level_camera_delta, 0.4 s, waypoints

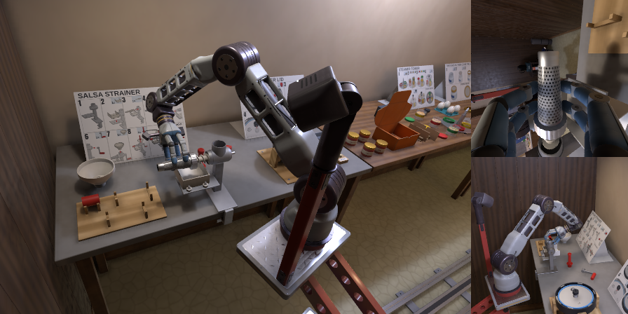R -134 563 752, 41 46 -79, -21 89 40, 28, tips 19 -22 146, 18 22 146, -18 25 146, -18 -25 146. Base. Camera 734, 6 57 82, 99 -10 0

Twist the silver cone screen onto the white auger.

R532500514497499498486t500518493i500475490m500474491r500526490 B500500500
